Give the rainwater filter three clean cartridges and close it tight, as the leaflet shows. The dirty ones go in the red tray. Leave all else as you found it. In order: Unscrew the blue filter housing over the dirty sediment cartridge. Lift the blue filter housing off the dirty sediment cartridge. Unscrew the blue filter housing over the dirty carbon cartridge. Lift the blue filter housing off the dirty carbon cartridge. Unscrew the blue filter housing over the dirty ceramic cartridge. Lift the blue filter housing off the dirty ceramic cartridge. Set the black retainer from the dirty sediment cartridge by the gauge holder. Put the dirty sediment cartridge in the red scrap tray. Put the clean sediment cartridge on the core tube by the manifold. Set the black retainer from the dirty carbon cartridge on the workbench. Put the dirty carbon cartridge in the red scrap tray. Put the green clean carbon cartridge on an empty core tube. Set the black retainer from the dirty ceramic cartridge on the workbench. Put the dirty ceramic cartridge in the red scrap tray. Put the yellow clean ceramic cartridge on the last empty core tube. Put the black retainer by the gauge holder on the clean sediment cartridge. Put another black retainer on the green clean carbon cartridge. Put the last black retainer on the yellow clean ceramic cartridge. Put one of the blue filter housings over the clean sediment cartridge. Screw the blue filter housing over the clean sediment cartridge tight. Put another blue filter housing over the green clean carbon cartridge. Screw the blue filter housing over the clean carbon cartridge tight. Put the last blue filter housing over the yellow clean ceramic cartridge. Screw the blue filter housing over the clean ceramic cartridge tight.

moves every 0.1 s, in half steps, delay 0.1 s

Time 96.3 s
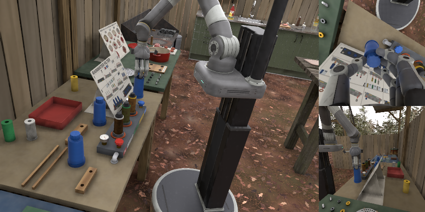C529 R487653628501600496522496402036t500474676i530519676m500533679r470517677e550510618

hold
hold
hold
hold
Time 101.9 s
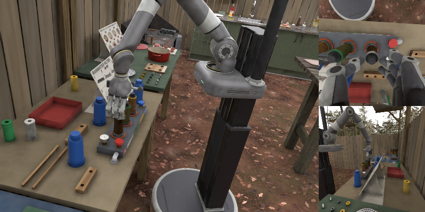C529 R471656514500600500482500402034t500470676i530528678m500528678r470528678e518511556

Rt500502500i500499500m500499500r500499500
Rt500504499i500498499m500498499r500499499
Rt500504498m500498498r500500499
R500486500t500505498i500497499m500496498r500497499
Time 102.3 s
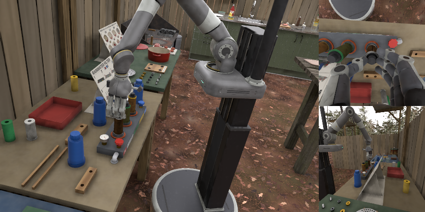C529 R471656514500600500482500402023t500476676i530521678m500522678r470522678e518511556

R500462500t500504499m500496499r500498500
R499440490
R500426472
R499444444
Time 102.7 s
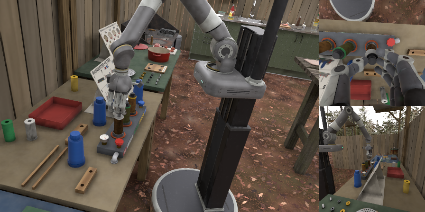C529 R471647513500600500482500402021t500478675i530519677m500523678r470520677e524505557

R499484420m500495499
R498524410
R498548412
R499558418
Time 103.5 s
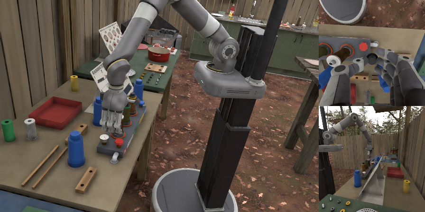C529 R471659477501600501482501402021t500478675i530519677m500522678r470519677e512523532

R499558418
R499560418
R497560418
R497560420
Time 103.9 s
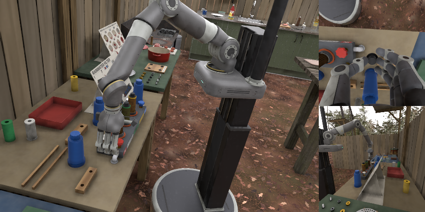C529 R471672458501600501482501402021t500478675i530519677m500522678r470519677e509539518

R499560422
R501558438
R499556466
R497540488
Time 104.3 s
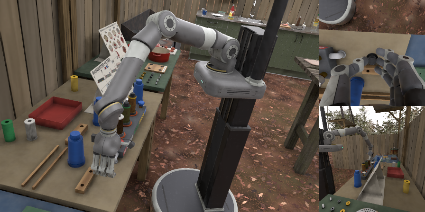C529 R471685443501600501482501402021t500478675i530519677m500522678r470519677e509554507

R498518498
hold
hold
hold
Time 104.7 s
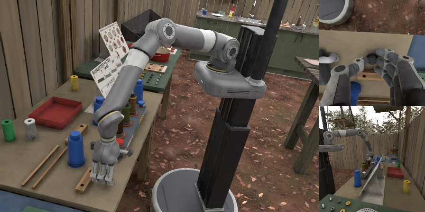C529 R471689442500600501482501402021t500478675i530519677m500522678r470519677e509556506

hold
hold
R498498500
hold
hold
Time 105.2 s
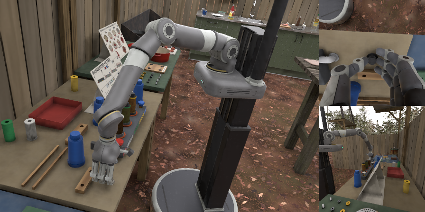C529 R470689442500600500482500402021t500478675i530519677m500522678r470519677e509556506

hold
R502512502
R504526502
R504528502
R502520500
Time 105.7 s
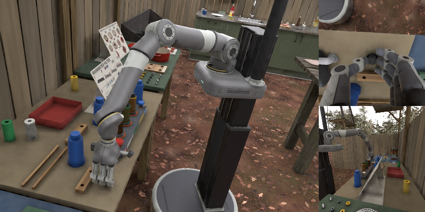C529 R471693442500600500482500402021t500478675i530519677m500522678r470519677e509559506

R500508500
hold
hold
hold
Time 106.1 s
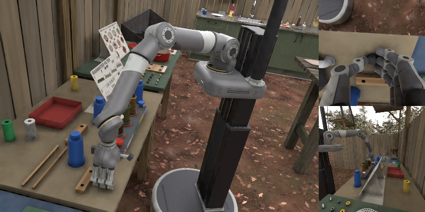C529 R471694442500600500482500402021t500478675i530519677m500522678r470519677e509560505

Rt500501500m500497499
R500500502500502500500t500501500m500499500
Rt500498500i500502500m500502500r500502500
R500496500500498500500t500497500i500503500m500503500r500503500
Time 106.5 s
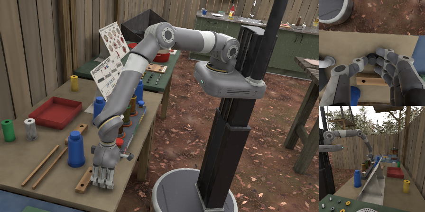C529 R471694442500600500481500402023t500477676i530519677m500523679r470520677e509560506

R500470500t500496500i500505500m500504500r500505500
R500440504500500500500t500492500i500509500m500507500r500509500
R500422522t500484500i500517501m500515500r500517501
R502420546t500483500i500517501m500515500r500517501e498424546
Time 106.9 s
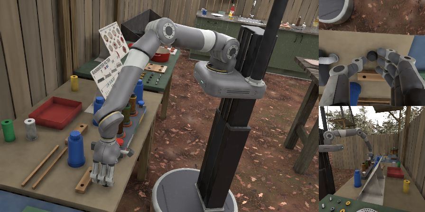C529 R471686443500600500482500402033t500472676i530526677m500528679r470526677e510550509

R500430568
R499440582i500507500m500505499
R502444586
R502444588
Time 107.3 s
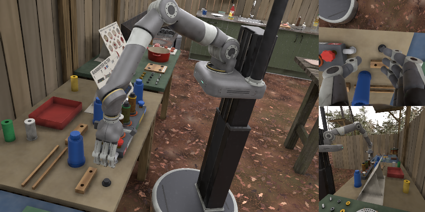C529 R471670459499600500482500402060t500458676i530540678m500541678r470540678e510532523

R500444588t500499500r500501500
R500444588
R502446588
R502446588
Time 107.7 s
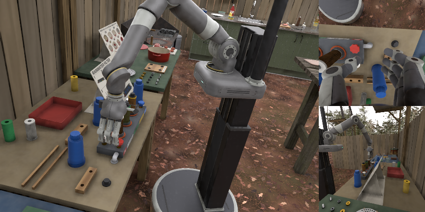C529 R471656481499600500482499402061t500457676i530541678m500541678r470541678e514518537

R500452590
R500462594
R500474596
R500484592
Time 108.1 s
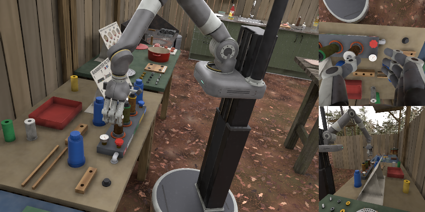C529 R471648499499600500482500402061t500457676i530541678m500541678r470541678e521508551

R501500578e508488547
R501512558
R499510530
R499504508
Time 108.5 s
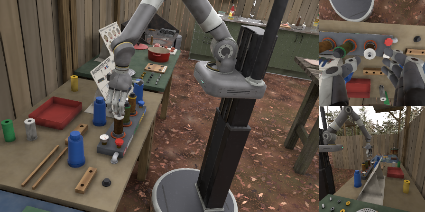C529 R472648514500600500482500402061t500457676i530541678m500541678r470541678e522506559

hold
hold
R500520500
R500542500
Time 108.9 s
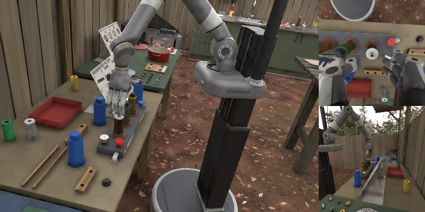C529 R471649515500600500482500402061t500457676i530541678m500541678r470541678e521507558

R500556500
R500558500
R500552502
R502538500
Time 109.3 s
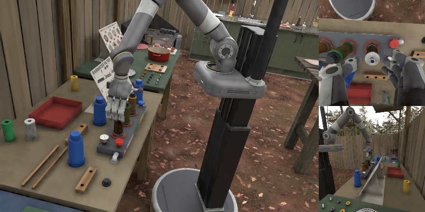C529 R471661515500600500482500402061t500457676i530541678m500541678r470541678e514515555

R500520500
R500506500
hold
hold
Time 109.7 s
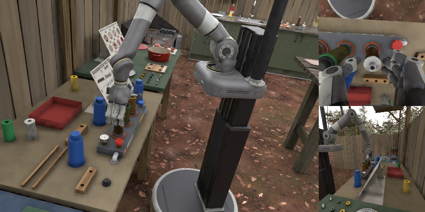C529 R472666515500600500482500402061t500457676i530541678m500541678r470541678e513516554

Rt500504500i500496500m500496500r500495500
Rt500512500i500488500m500488500r500488500
Rr500488500
Rt500512500i500488500m500488500r500487500
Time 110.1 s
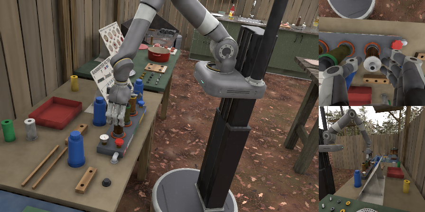C529 R472665515500600500482500402044t500466676i530532678m500533678r470531678e513516554

Rt500504500i500498500m500498500r500499500
Rt500501499r500501499
Rt500503498i500502499m500497498r500501499
R500500500t500504498i500500499
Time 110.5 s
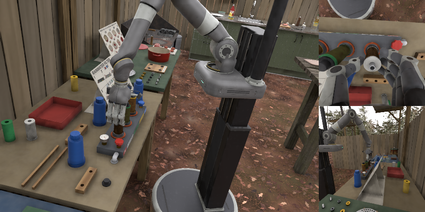C529 R472665515500600500482500402043t500467676i530530678m500533678r470530678e513516554

R500494500t500506499i500497500m500494499r500496500
R500468500i500497500
R500438500
R500412500t500505499m500492499
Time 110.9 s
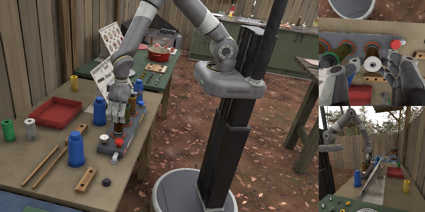C529 R471656515500600500482500402042t500468675i530528677m500534678r470526678e517512556

R500400500i500498500r500499500
R500396500t500505499
R500398502m500491498
R491408509
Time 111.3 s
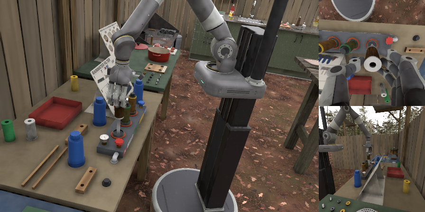C529 R471636515499600500482500402042t500468675i530526677m500533679r470525678e529500560

R478424520500502498500
R461456538500504498500
R448488551
R448520551500502498500
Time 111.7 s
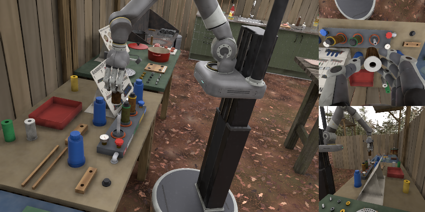C529 R464625522500600500480500402042t500468675i530526677m500533679r470525678e532498564

R454540544500504500500
R467542535
R476532524e475524516
R487516513
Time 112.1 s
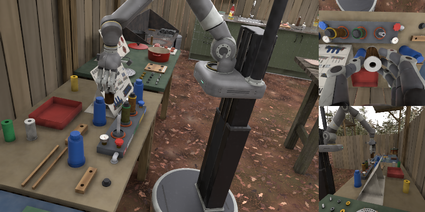C529 R455633530500600500478500402042t500468676i530526677m500533679r470525678e525504568

hold
hold
hold
hold
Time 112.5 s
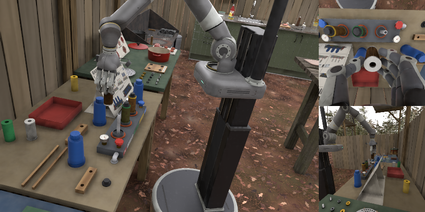C529 R455634531500600500478500402042t500468676i530526677m500533679r470525678e524505568

hold
hold
R502500500
hold
hold
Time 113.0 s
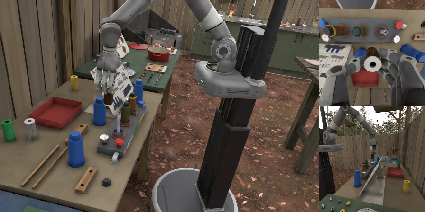C529 R455634531500600500478500402042t500468676i530526677m500533679r470525678e524505568

B501500500
B508500501
B520500504
B534500502
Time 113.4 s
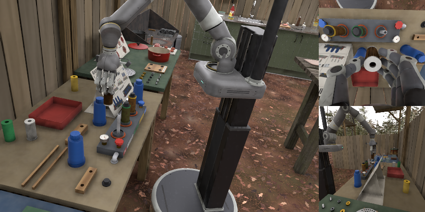C529 R454634528499600500480500402042t500468676i530526677m500533679r470525678e520505565

B546499500
B553499502
B557499506
B558499508
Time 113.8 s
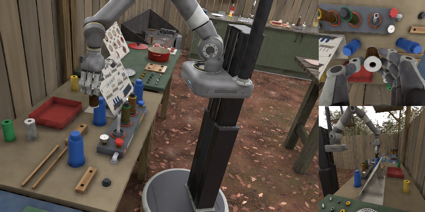C529 R433634520500600500483500401042t500468676i530526677m500533679r470525678e498505559

B555499508
B547499508
B537499507
B525499505
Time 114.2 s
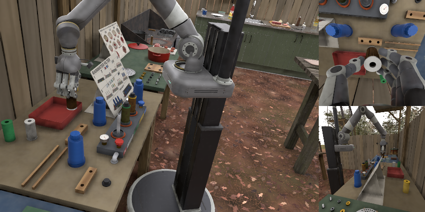C529 R410634510500600500486500401042t500468676i530526677m500533679r470525678e477505552

B511499502
hold
hold
hold
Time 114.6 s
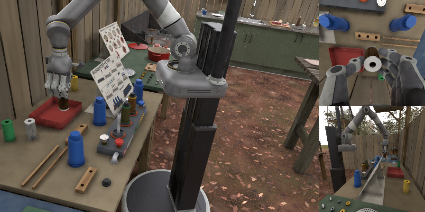C529 R408634510500600500486500401042t500468676i530526677m500533679r470525678e474505552

hold
hold
hold
hold
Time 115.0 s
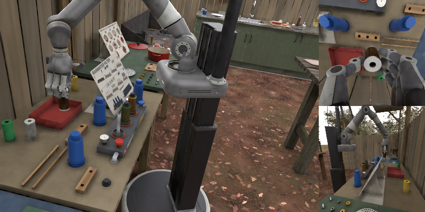C529 R408634509500600500486500401042t500468676i530526677m500533679r470525678e474505551

hold
hold
R488516519 B500500500
R473536538500502500500
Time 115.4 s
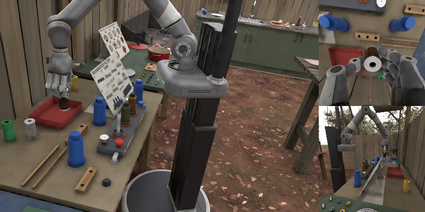C529 R408634509500600500486500401042t500468676i530526677m500533679r470525678e473506552

R461550554
R455554560500502500500
R455556562500504500500
R455556562
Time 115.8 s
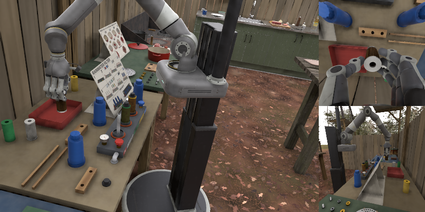C529 R399646521501600500484500401042t500468676i530526677m500533679r470525678e465515557

R455556562500502502500
R459554558
R466544547500502502500
R475530534500502502500
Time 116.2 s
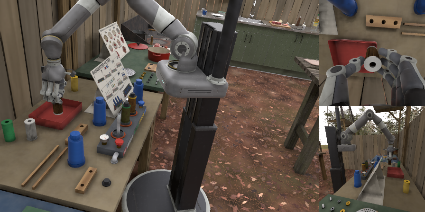C529 R390658535501600500483500401042t500468676i530526677m500533679r470525678e458526562

R488516519500502502500
R497504506
hold
hold
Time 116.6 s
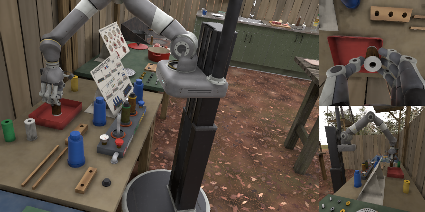C529 R387661538500600500482500402042t500468676i530526677m500533679r470525678e457527563

hold
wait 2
R502498498
hold
hold
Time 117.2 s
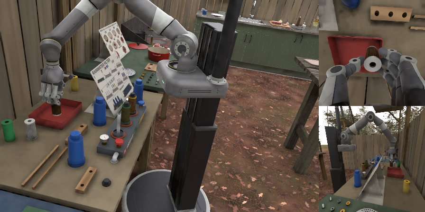C529 R387661538500600500482500402042t500468676i530526677m500533679r470525678e457527563

hold
R508526499
R514554497
R512564497
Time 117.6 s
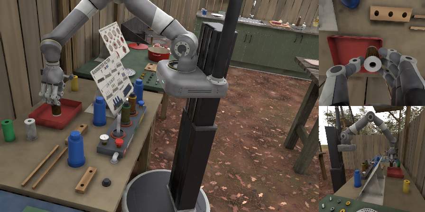C529 R388665538500600500482500402042t500468676i530526677m500533679r470525678e456530563

R504558500
R502542500
R500526500
R500512500
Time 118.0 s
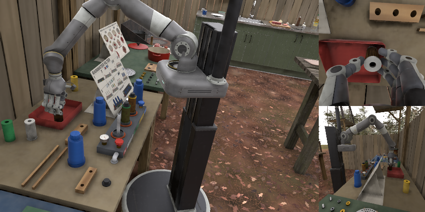C529 R389677537500600500482500402042t500468676i530526677m500533679r470525678e452536562

hold
hold
hold
Rt500504500m500493499r500499500
Rt500501500m500498500r500499500
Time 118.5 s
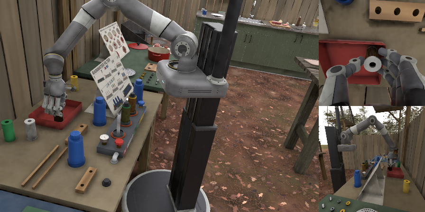C529 R389677538500600500482500402042t500468676i530526677m500533678r470525678e452536562

Rt500499500i500501500m500501500r500501500
R500496500t500498500i500503500m500502500r500503500
R500470500t500497500i500504500m500504500r500505500
R500440500t500496500i500505500m500504500r500506500
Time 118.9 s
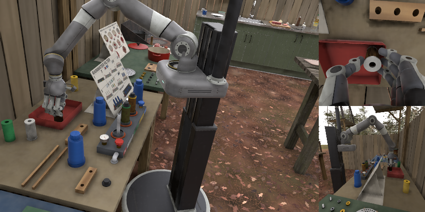C529 R389676537500600500482500402045t500466676i530527677m500535679r470526678e453534562

R495418494t500490499i500513500m500509499r500514500
R488414481t500491500m500505500e522460500
R472438454
R456472432t500497500i500504500
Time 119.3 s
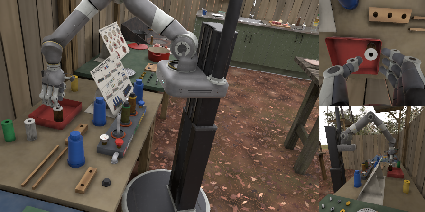C529 R387659535499600500482500402060t500458676i530539678m500542678r470539678e457526561

R447504416
R445522417
R449528420
R451526424
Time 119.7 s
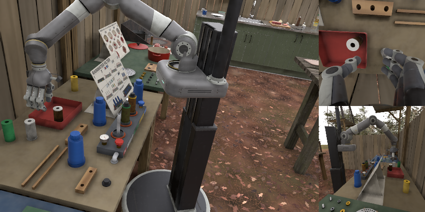C529 R376660517500600500482500402062t500456676i530541678m500542679r470541678e450538548

R460522435
R470518452
R484508477
R495502494
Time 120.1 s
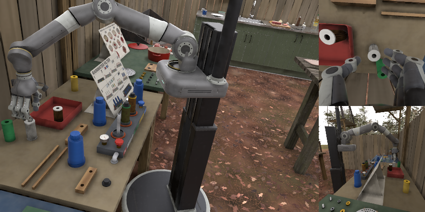C529 R368665504500600500482500402062t500456676i530541678m500542679r470541678e447549540

hold
hold
R500516500
R502534500
